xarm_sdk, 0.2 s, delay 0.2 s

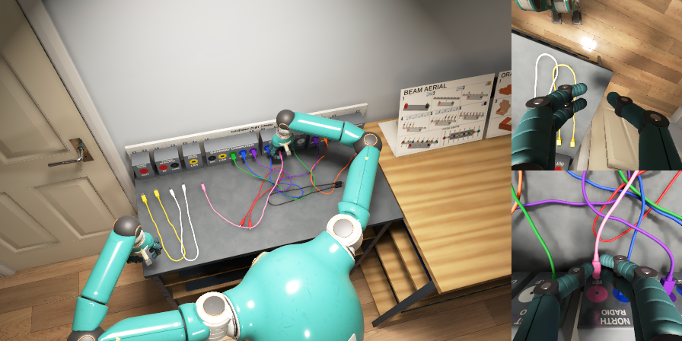R 531 -311 70, 4 -1 -100, 26 97 0, 6, tips 0 -12 145, 12 11 146, -12 11 146. L 381 328 147, 1 -1 -100, 0 100 -1, 27, tips 0 23 146, 12 -21 147, -12 -21 147. Base. Camera -161 270 1384, 44 -29 -85, -53 -85 2
right.set_servo_cartesian([530.6, -311.2, 70.1, -179.8, 2.4, 164.9])
right.set_gripper_position(41)
right.move_thumb(0.0, -12.1, 145.0)
right.move_index(11.5, 11.3, 146.5)
right.move_middle(-11.5, 10.8, 145.8)
left.set_servo_cartesian([381.5, 327.5, 147.3, -179.5, 0.4, 179.9])
left.set_gripper_position(179)
left.move_thumb(0.0, 22.6, 145.7)
left.move_index(11.5, -21.1, 146.7)
left.move_middle(-11.5, -21.1, 146.7)
base.move(0.0, 0.0, 0.0)

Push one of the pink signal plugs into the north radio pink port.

right.set_servo_cartesian([536.6, -312.4, 71.2, -179.8, 2.4, 164.9])
right.set_gripper_position(0)
right.move_thumb(0.0, 7.1, 135.8)
right.move_index(11.5, -6.6, 138.5)
right.move_middle(-11.5, -4.6, 138.8)
left.set_servo_cartesian([381.5, 327.5, 147.2, -179.5, 0.4, 179.9])
left.set_gripper_position(180)
left.move_thumb(0.0, 23.1, 146.0)
left.move_index(11.5, -21.4, 146.8)
left.move_middle(-11.5, -21.4, 146.8)
